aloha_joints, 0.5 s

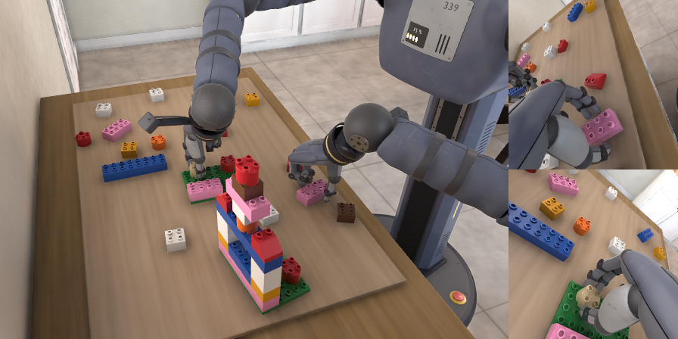R joints 89 11 -108 64 85 -109 162, 576 -154 35, 1 -1 -100, -34 -94 0, 23, tips 15 28 124, 25 65 125, 6 66 124, -10 43 56, -22 42 51. L joints 56 37 -66 112 80 -67 -25, 424 29 33, -1 0 -100, 0 100 0, 43, tips 15 -18 125, 24 -76 125, 6 -76 125, -10 -40 66, -22 -40 59. Torso joints 624. Base. Camera 902 474 576, -47 -63 -62, -81 59 1
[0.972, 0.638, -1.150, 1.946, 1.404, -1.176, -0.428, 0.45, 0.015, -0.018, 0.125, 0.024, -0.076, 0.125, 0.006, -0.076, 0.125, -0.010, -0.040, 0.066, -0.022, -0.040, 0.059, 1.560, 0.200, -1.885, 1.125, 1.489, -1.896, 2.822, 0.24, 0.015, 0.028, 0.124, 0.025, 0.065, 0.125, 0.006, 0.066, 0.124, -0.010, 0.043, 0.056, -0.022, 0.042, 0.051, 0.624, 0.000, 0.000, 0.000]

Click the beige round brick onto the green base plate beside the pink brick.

[0.974, 0.633, -1.149, 1.936, 1.405, -1.177, -0.434, 0.45, 0.015, -0.018, 0.125, 0.024, -0.076, 0.125, 0.006, -0.076, 0.125, -0.010, -0.040, 0.067, -0.021, -0.040, 0.060, 1.550, 0.198, -1.889, 1.119, 1.487, -1.889, 2.818, 0.08, 0.020, 0.064, 0.108, 0.021, 0.045, 0.117, 0.005, 0.049, 0.117, -0.010, 0.044, 0.056, -0.021, 0.042, 0.051, 0.623, 0.000, 0.000, 0.000]
